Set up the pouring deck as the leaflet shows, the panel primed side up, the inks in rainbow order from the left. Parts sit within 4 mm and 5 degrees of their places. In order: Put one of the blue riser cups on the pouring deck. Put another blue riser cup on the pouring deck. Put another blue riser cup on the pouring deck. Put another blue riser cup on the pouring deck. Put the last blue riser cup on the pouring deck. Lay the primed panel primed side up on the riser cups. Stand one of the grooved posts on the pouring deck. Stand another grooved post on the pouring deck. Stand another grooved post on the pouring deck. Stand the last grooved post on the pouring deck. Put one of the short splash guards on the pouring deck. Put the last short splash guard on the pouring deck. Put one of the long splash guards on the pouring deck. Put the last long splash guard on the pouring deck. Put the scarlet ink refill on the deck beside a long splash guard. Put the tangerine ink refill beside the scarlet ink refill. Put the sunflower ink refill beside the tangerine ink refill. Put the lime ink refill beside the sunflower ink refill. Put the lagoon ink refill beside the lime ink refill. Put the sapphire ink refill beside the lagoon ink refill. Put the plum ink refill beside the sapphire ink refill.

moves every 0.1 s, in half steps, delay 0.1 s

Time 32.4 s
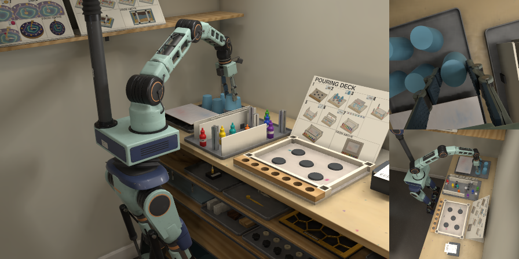C522 R540668780514598511560500420049e492574699

R533418441498504501500
R545442422498506501500
R551460413498508501500
R551476408498508501500
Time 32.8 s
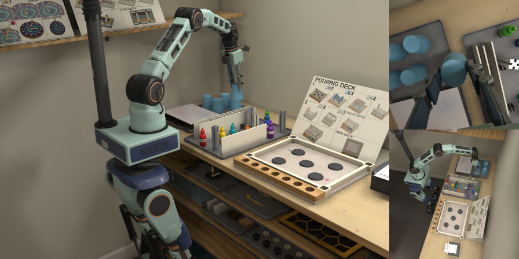C522 R548652766514598511557500418049e492561689

R553488407500508500500
R555496405500508500500
R555498403498508501500
R555500403497510500500
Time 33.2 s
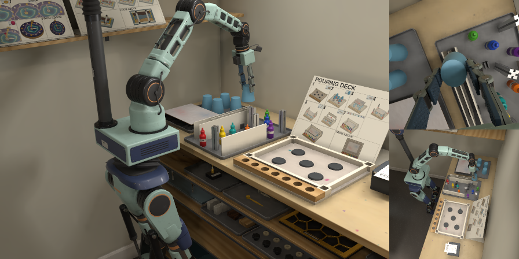C522 R560650746515598510552501415049e495552677

R555500403499510498500
R552500405500510500500
R555500403498510501500
R555502403498510501500
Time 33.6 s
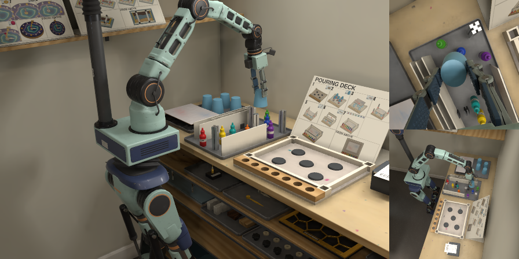C522 R571650724515598509546501411049e498547667

R555500403498510501500
R553500404497510500500
R555500403499510498500
R555500405500510500500
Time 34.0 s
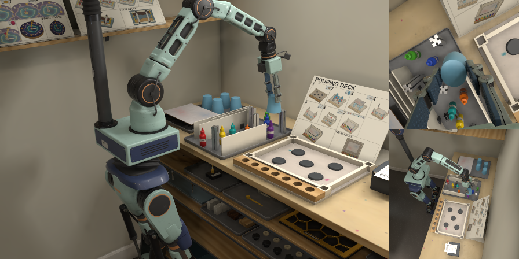C522 R583650703516599507539500408049e502546659

R555500403500512500500
R553500404500510500500
R553500404499510498500
R555500403499510498500
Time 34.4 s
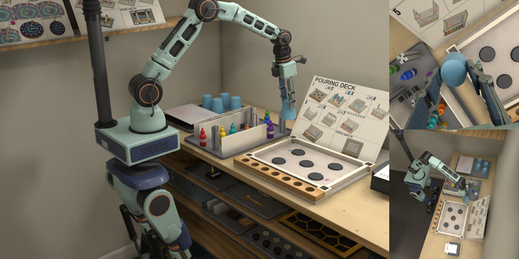C522 R595650682516599506532501405049e507547651

R555500403500510500500
R553502404500510500500
R555500403499510498500
R555502403499508498500
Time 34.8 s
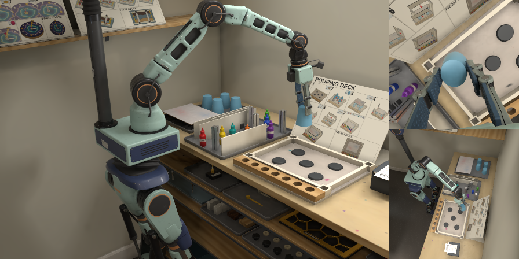C522 R607650661516599505524500403049e513550644

R555504403500508500500
R552514405500508500500
R551524408499508498500
R551540411499508498500
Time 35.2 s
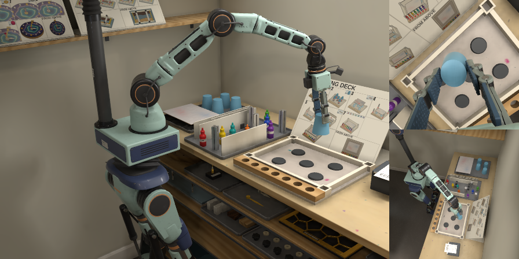C522 R619652640517599503519500402049e521558636

R545558422499506498500
R535578440499504498500
R524590458
R513582478499502498500
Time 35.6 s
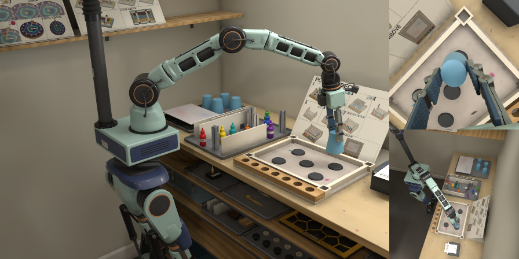C522 R627666624516599503515500401049e531571628

R505562494
R500532500
R498510501
hold
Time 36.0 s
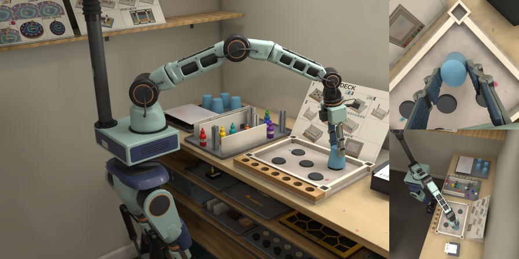C522 R628677623517599502514500401049e534578627

hold
R501504504
R500508507
R499510506
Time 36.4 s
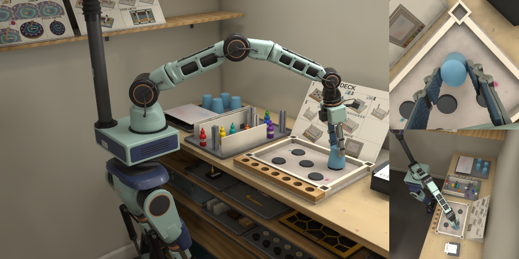C522 R628678623517599502514500401049e534578627

R498510501
R500510500
R500510500501500502500
R500510500
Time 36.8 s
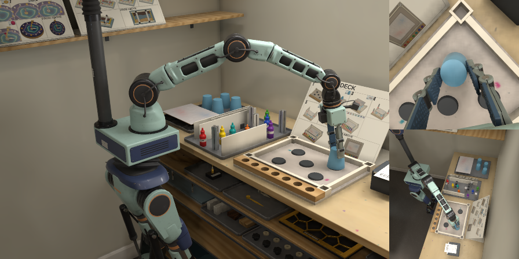C522 R628680624517598502514500401050e535579627

hold
hold
R500504500500500500520
hold
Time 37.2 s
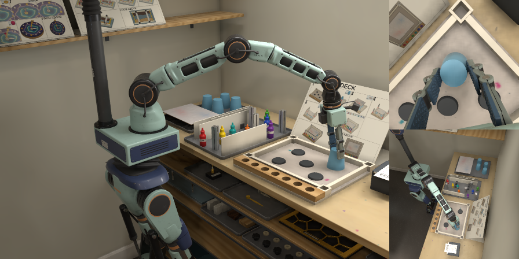C522 R628680623517599502514500401050e535579627

hold
hold
hold
hold
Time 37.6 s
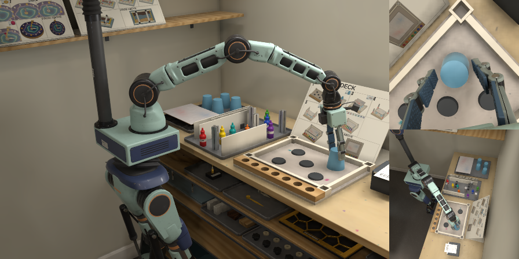C522 R628680623517599502514500401070e535579627

R500486500
R500460500
R488438511500498500500
R467430529502494499500
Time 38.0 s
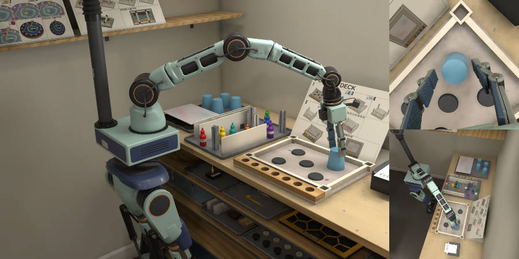C522 R628675624517599502514500401070e534578627

R445444550502488499500
R430462564499484498500
R423480571500482500500
R421490575500482500500
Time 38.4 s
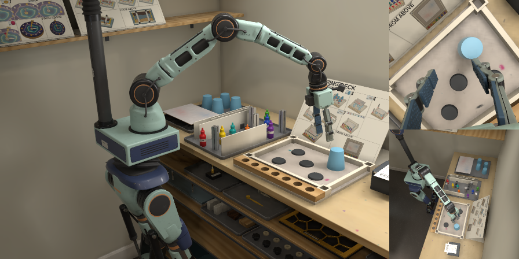C522 R616664635518598504524500403070e524561631

R423494571500482500500
R420498574502478499500
R422500572502478499500
R422500572502478499500
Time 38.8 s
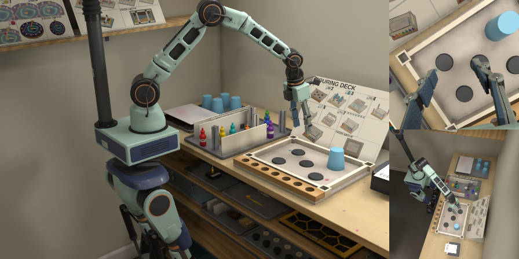C522 R598663651519598508538500408070e513548636

R423500574500476500500
R422500577500474500500
R426500574502476499500
R428500578504474499500
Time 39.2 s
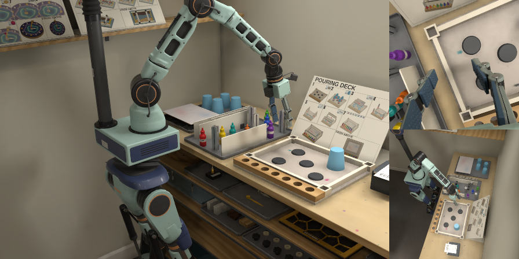C522 R582663668519597511554499416070e503541639

R430500581503474500500
R433500584502474499500
R435500590502472499500
R439500587502474499500
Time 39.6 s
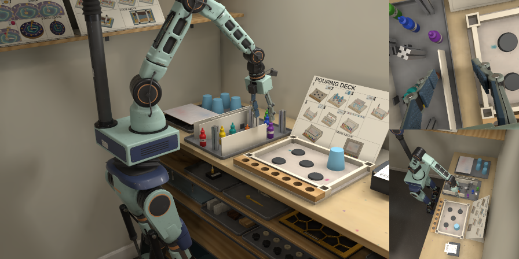C522 R568663683518597516568500427070e496537643

R442498587504474499500
R445498590504472499500
R445500595503472500500
R451502598503472500500
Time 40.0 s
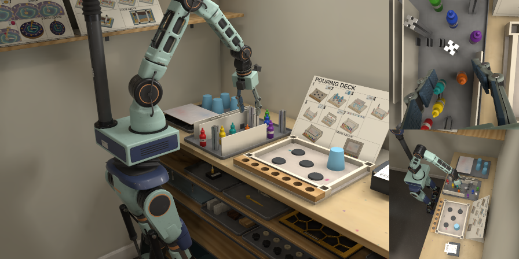C522 R554663705515596522583500444070e493536647

R453500599503472498500e509512526
R457498596503474498500e510514527
R460498601504474499500e512518536
R465500600504474499500
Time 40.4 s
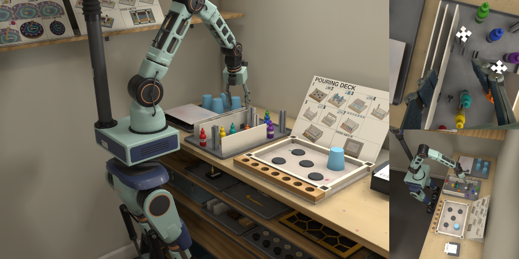C522 R544663726511596526593499462070e494539654

R467500604504474499500
R470500601504476499500
R472500600504476499500
R471500603504478499500
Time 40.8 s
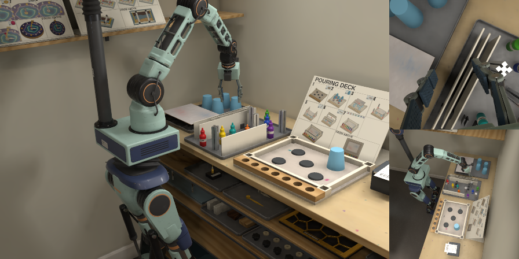C522 R537663749506595530598500481070e497545664

R474500603504478499500
R474500603504478499500
R472502605503480500500
R473506602503482500500
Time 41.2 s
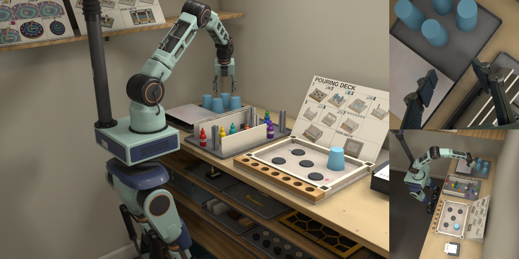C522 R531663772501595532600500498070e500554676

R473512602504484499500
R473522599504484499500
R479532580504488499500
R488542548502494499500
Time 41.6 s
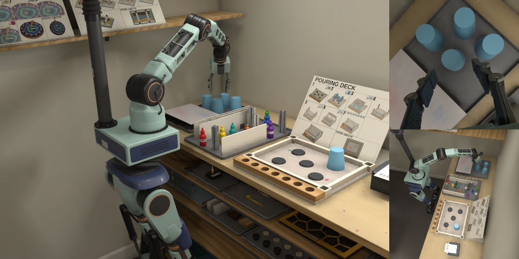C522 R525667794496594533599501510070e500569691

R497534520502498499500
R499516506
hold
hold
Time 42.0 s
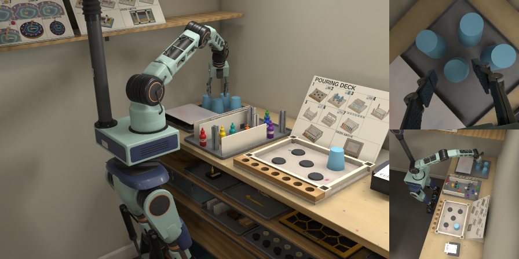C522 R524672798496594534599500512070e500577696

hold
R500520500
R500540500
R498548501
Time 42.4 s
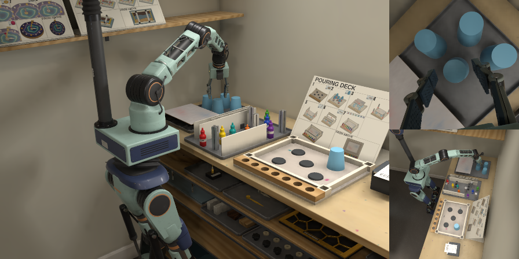C522 R524675798496594534599500512070e500578696

R500542500
R500526500
hold
hold
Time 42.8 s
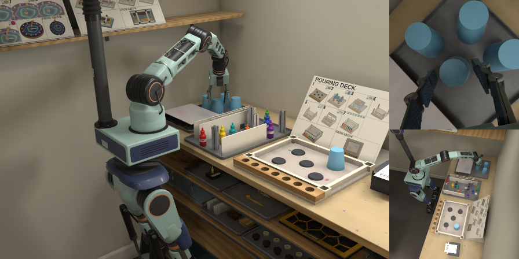C522 R524682798496594534599500512070e501582698

R500498500500500500478
R500500500
hold
hold
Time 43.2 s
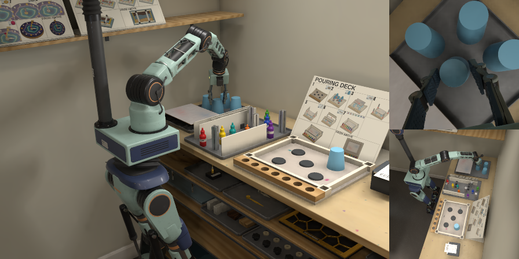C522 R524682798496594534599500512054e501582698

hold
hold
R500496500
R500472500
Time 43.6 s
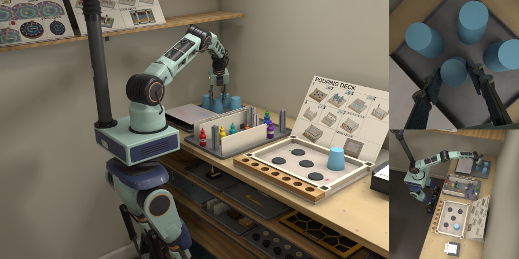C522 R524682798496594534599500512050e501582698

R500442497
R505412489500502500500
R509400478500504500500
R518402457500506500500
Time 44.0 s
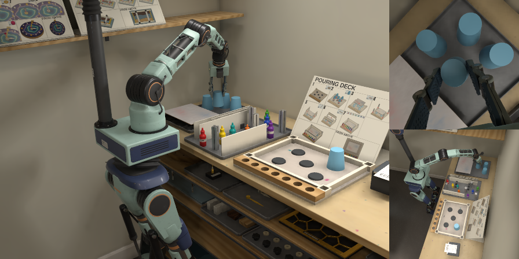C522 R525668797496594534599500511050e500576695

R524422435500508500500
R534442418500512500500
R540458406498514501500
R543476399498516501500
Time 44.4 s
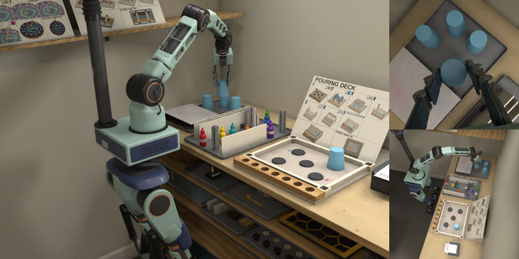C522 R531652782500594535600499503049e499559682

R543490396498516501500
R542498398498516501500
R543500396498518501500
R545500395498520501500
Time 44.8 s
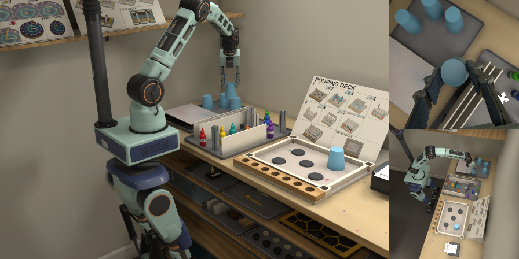C522 R540650759504594535600500491049e499547667

R545500395498522501500
R544500398498522501500
R544500398498520501500
R543500396498520501500
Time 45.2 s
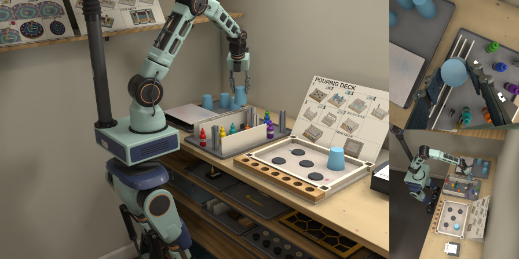C522 R549650736509594534597500474049e497540655

R543502396497522500500
R545502395497524500500
R543500399500524500500
R545500395500524500500
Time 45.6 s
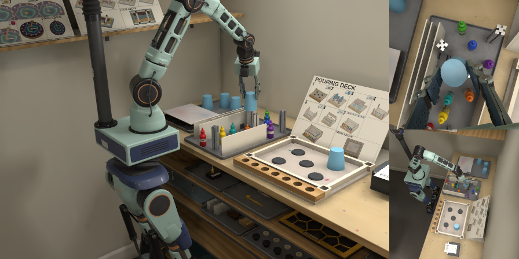C522 R558650717514594532592500461049e494536645

R542500395498522501500
R542500398498522501500
R545502395498524501500
R543502396498522501500
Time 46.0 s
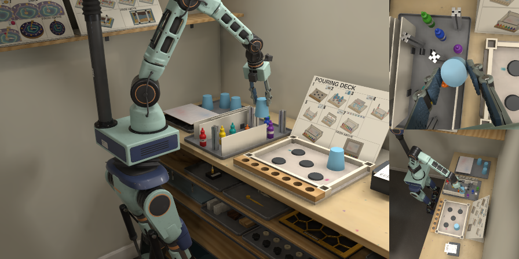C522 R568650691519594529582501443049e492534637

R543500399499522498500
R543500396499522498500
R543500396500522500500
R543500396498522501500
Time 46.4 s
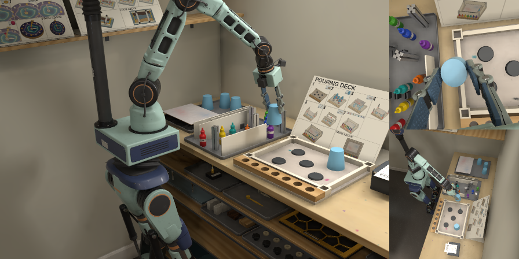C522 R578650668524594525572500430049e492534630

R543500396497522500500
R545500395499522498500
R543502396500520500500
R543502396500520500500e520516463
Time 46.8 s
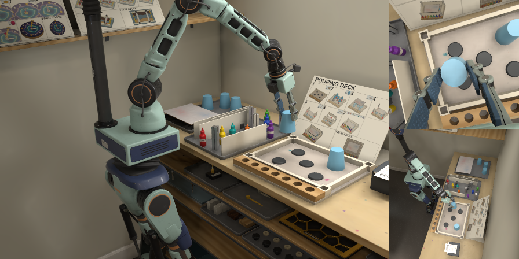C522 R587650646528594521559500419049e495535625

R543504399499518498500
R543512396499518498500
R542522398500516500500
R539540404500514500500
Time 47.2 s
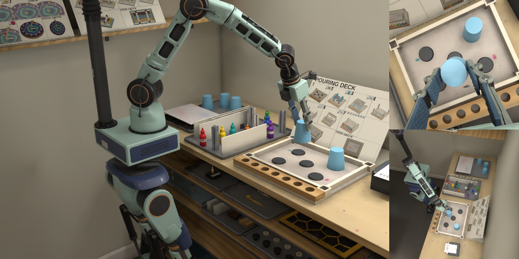C522 R596652623530594517548501412049e500539617

R536556414499512498500
R529578434499510498500
R520590456499508498500
R511582477499506498500
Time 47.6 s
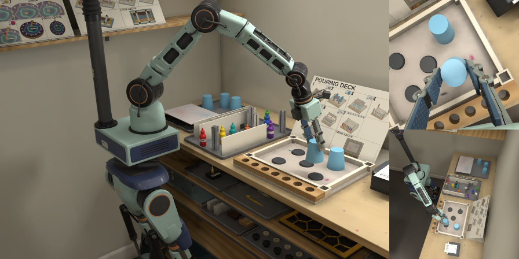C522 R603666607531594515541501409049e509548609

R503564490
R499534498
hold
hold
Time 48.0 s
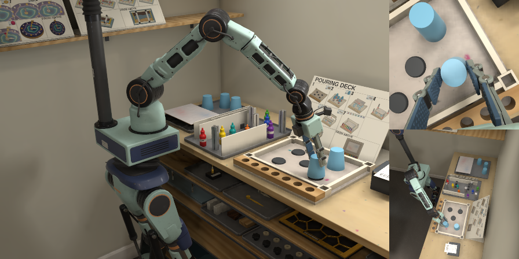C522 R604677604532594514539500408049e515555605

hold
R501506502
R500512503
R498514501
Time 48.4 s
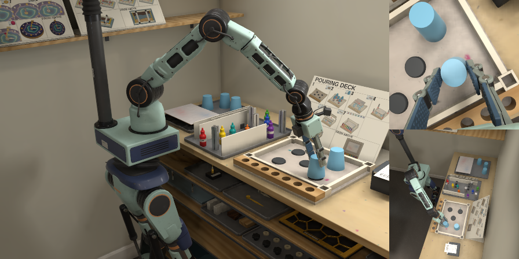C522 R604678605532594513539500408049e516555605

R500514500
hold
hold
R500502500
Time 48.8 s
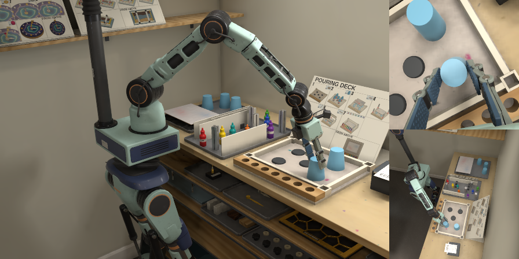C522 R604680605532594514539500408051e516557605

hold
R500502500500500500520
hold
hold
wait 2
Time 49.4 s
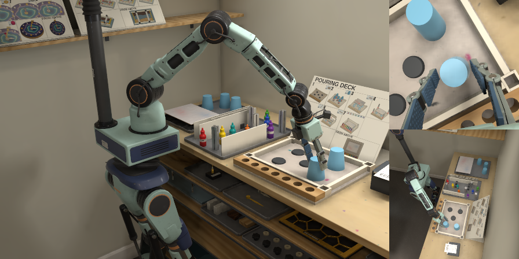C522 R604680605532594514539500408070e517557605

hold
R500494500
R500470500
R499444506
R495434534500498500500
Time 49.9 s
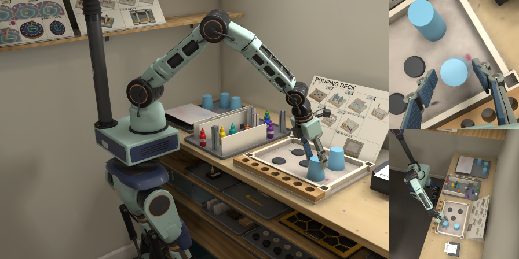C522 R604678605532594514539500408071e515555605

R491436566500496500500
R489454593500494500500
R486474607502494499500
R486488612502494499500
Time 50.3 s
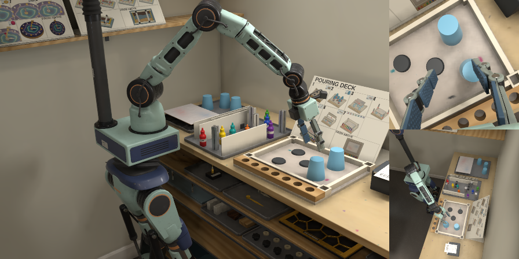C522 R602665617532594514541500409071e510547613

R487494611502494499500
R487496611502492499500
R486500609502492499500
R486500612502492496500
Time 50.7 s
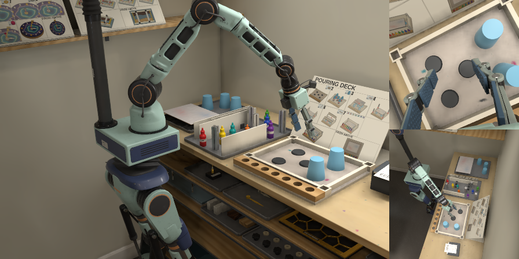C522 R599663641532593517545500411071e508544624

R483500612503492498500
R482498610503492498500
R480500609500490497500
R477500611500490497500
